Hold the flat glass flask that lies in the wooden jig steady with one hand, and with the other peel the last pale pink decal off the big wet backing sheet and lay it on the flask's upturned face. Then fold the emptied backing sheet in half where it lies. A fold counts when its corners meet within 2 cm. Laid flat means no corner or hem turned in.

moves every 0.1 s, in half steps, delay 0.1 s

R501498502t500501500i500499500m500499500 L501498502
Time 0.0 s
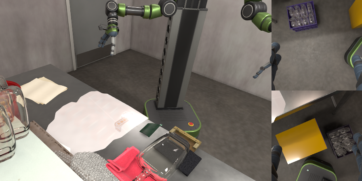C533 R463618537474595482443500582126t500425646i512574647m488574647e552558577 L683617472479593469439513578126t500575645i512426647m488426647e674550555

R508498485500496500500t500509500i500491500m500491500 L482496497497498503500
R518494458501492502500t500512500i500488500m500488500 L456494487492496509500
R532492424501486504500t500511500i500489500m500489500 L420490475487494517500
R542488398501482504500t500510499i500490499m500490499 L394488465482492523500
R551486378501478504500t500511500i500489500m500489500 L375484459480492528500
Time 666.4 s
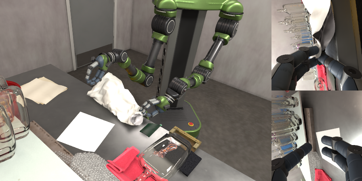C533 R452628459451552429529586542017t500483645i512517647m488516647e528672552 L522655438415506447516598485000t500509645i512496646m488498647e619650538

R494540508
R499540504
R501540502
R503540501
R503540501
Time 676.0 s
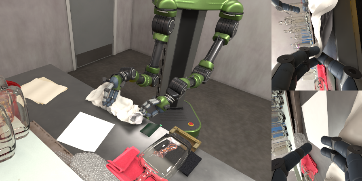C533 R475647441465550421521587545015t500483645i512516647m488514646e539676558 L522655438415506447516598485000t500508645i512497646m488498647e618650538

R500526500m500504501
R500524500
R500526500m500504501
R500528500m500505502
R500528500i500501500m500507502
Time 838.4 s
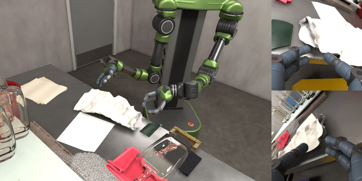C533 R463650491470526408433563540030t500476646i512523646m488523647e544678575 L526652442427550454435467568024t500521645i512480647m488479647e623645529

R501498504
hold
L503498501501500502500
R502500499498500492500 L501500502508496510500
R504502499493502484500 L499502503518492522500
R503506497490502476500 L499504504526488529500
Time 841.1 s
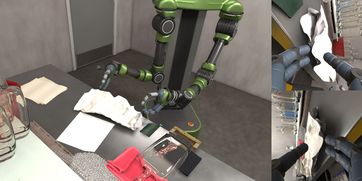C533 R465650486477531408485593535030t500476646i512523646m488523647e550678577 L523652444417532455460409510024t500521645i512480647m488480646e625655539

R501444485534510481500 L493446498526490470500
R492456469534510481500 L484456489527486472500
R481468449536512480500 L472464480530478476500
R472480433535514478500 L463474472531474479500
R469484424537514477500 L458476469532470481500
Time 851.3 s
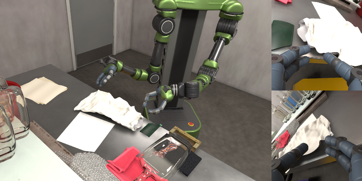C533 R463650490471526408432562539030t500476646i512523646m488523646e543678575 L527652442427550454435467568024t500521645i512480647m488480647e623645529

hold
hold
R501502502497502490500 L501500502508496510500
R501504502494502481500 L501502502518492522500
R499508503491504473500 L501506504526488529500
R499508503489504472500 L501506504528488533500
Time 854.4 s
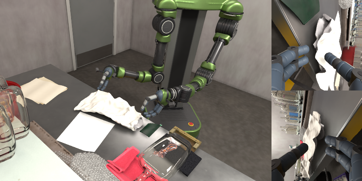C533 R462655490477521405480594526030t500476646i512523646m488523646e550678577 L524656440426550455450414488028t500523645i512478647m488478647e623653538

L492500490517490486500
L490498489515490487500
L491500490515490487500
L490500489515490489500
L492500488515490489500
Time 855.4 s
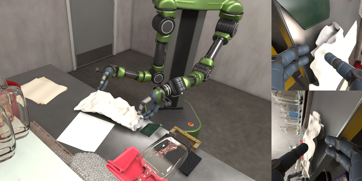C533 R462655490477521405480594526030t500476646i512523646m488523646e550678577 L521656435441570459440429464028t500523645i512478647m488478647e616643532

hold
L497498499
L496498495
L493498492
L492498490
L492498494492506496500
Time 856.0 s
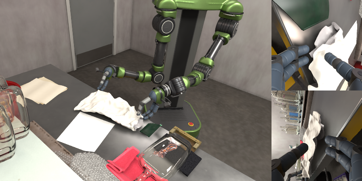C533 R462655490477521405480594526030t500476646i512523646m488523646e550678577 L520656434442570459440429464028t500523645i512478647m488478647e615642531

L494496500485512494500
L494496506479518492500
L494494506477518493500
L494494506477516495500
L494494506479510499500
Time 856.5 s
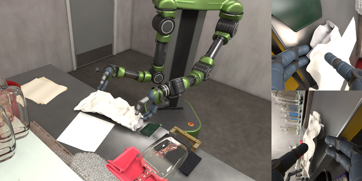C533 R462655490477521405480594526030t500476646i512523646m488523646e550678577 L518656433441569457435429475028t500523645i512478646m488478647e614640530

L494494506480506502500
L494494506480502504500
L496494506484502503500
hold
hold
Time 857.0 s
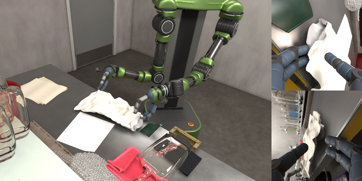C533 R462655490477521405480594526030t500476646i512523646m488523646e550678577 L517655434439562451434426488028t500523645i512478646m488478647e615642532

hold
hold
L504498505502500506500
L507498508504500511500
L511498509506500517500
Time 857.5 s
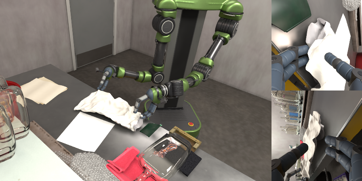C533 R462655490477521405480594526030t500476646i512523646m488523646e550678577 L516655434438561450435425490028t500523645i512478646m488478647e615642532

L512498511504500520500
L512500511504500520500
L511500509504500520500
L511498509504500520500
L513498508506500519500
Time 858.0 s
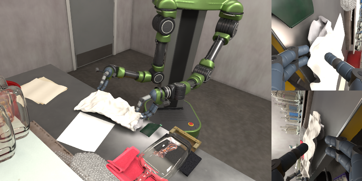C533 R462655490477521405480594526030t500476646i512523646m488523646e550678577 L518655436431554452445418487028t500523645i512478646m488478647e618646534

hold
hold
hold
hold
R528502495497498499500t500505500i500497500m500497500 L508498510496500501500t500504500i500496500m500496500
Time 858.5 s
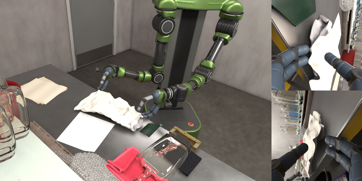C533 R462655490477521405480594526030t500476646i512523646m488523646e550678577 L519655437427550454451414485028t500523645i512478646m488478647e620648535

R555506488495498497500i500496500m500496500 L514496517494500500500
R577510483494498496500i500496500m500496500 L518498522493500498500
R584508481494496496500t500502499i500499500m500499500 L520496523493500498500i500498500
R584510481494496496500t500506498i500496499m500496499 L520498523493500498500
R584510479494496496500t500502499i500499500m500499500 L518498524493500498500
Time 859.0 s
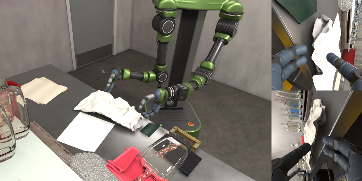C533 R473657487479519404482595523021t500481645i512520646m488519646e558678580 L522654440427549452450414488035t500527646i512474647m488474647e621652538

R579508470494498494500t500505499i500497499m500497499 L516502522491500497500
R571506460496498493500t500507498i500495499m500495499 L511504522487500498500
R564504450496496493500t500497501i500500501m500500501 L507510523484498497500
R560504447496496493500 L505510522484498497500
R560502447495496491500 L505512522484496497500
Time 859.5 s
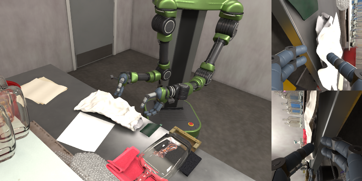C533 R488658479481517403485597520014t500485644i512516646m488516646e565677587 L524656444429546448448415495036t500527646i512474647m488474647e624656542

R559502447 L504510520486498496500
R541498453498498494500 L504510518489498497500
R522494459 L502508514
R505490465 L501508510
R500490466 L502508508
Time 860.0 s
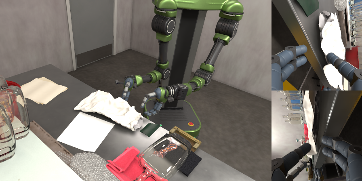C533 R496659469483516403489598518019t500481645i512518647m488517647e563677590 L525658447430544443447415501036t500527646i512474647m488474647e625659546

R500490473
R499490477 L504502505
R500490481
R499490485 L501500504
R499492490
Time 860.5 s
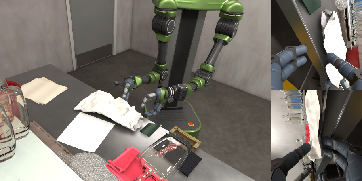C533 R496657464483516403489598518019t500481645i512517647m488517647e559677587 L525659447430543443447415501036t500527646i512474647m488474647e626660547

hold
hold
Ri500502500
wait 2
Rt500504501i500497501m500495500
Rt500504500
Rt500505500i500496501m500494500
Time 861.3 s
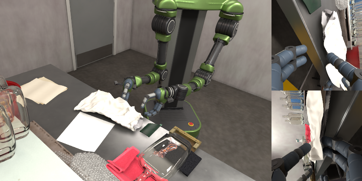C533 R496656463483516403489598518018t500481645i512516646m488517647e558678586 L525659448430544443447415501036t500527646i512474647m488474647e626660547

R503498501t500506500i500495500m500494500
Ri500494500m500494500
Rt500505500i500494500m500494500
Rt500506500i500494500m500494500
Rt500506500i500494500m500494500
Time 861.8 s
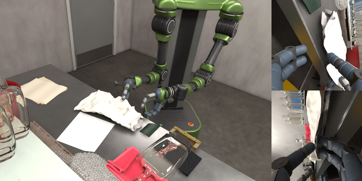C533 R496657463483516403489598518002t500489646i512509647m488508647e558678586 L525659447430544443447415501036t500527646i512474647m488474647e626660547

Rt500506500i500494500m500494500
Rt500507499i500493499m500494499
Rt500506497i500494497m500494497
Rt500511495i500491496m500490496
Rt500514493i500488494m500487494
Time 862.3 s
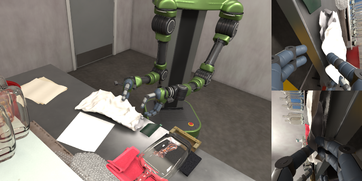C533 R496657463483516403489598518000t500492647i512505648m488506649e558678586 L525659448430544443447415501036t500527646i512474647m488474647e626660547

Ri500489495
hold
hold
R501498504500498500500
R502500508500496500500
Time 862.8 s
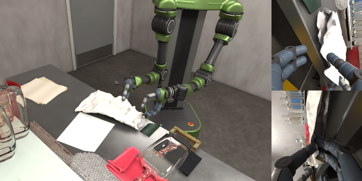C533 R496657463483516403489598518000t500494646i512504648m488504648e558678586 L525659448430544443447415501036t500527646i512474647m488474647e626660547

R503502510500494500500
R504502511498494501500
R504502511498494501500
R504502511500494500500
R504500511500492500500
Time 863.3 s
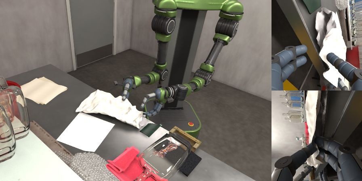C533 R496657464486516402488598517000t500494646i512504648m488504648e558678586 L525659448430544443447415501036t500527646i512474647m488474647e626660547

R504500513500492500500
R504498513500492500500
R504498513500492500500
R504498513500492500500
R502498514500492500500
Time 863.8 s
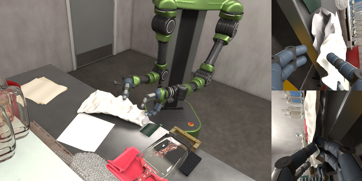C533 R497658466492516402488598517000t500494646i512504648m488504648e559678586 L525659448430544443447415501036t500527646i512474647m488474647e626660547

R502498514500492500500
R504498513500492500500
R503498510
hold
hold
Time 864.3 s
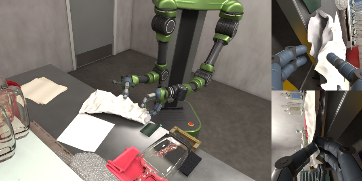C533 R497658469497516401487598516000t500494646i512504648m488504648e559678585 L525659448430544443447415501036t500527646i512474647m488474647e626660547

hold
L498502501
L496506499
L493508498
L493508498
hold
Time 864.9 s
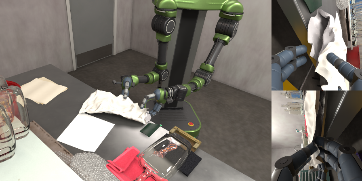C533 R497658469497516401487598516000t500494646i512504648m488504648e559678585 L524660447430544443447415501036t500527646i512474647m488474647e625660547

hold
hold
L501498502
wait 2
Lt500495500i500505500m500505500
hold
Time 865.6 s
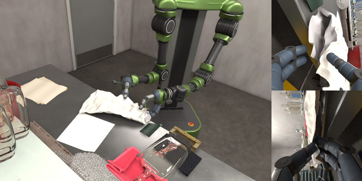C533 R497658469497516401487598516000t500494646i512504648m488504648e559678585 L523661447430544443447415501035t500527646i512474647m488474647e625659546

Lt500495500i500505500m500505500
Lt500495500i500505500m500505500
Lt500495500i500505500m500505500
Lt500495500i500505500m500505500
Lt500495500i500505500m500505500
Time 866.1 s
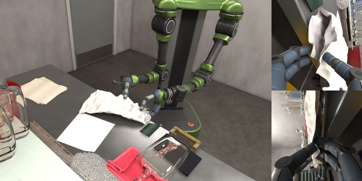C533 R498658469497516401487598516000t500494646i512504648m488504648e559678585 L523661447430544443447415501020t500519646i512482647m488482647e625659546

Lt500495500i500505500m500505500
Lt500495500i500505500m500505500
Lt500495500i500505500m500505500
Lt500495500i500505500m500505500
Lt500495500i500505500m500505500
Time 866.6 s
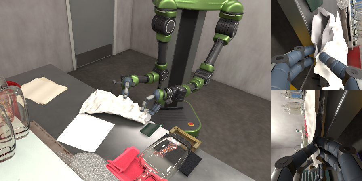C533 R498658469497516401487598516000t500494646i512504648m488504648e559678585 L523661447430544443447415501006t500511646i512489647m488489647e625659546

Lt500495500i500505500m500506500
Lt500495500i500505500m500506500
Lt500494500i500506500m500506500
Lt500494499i500506499m500507499
Lt500496499i500503499m500504499
Lt500490495i500508496m500509496
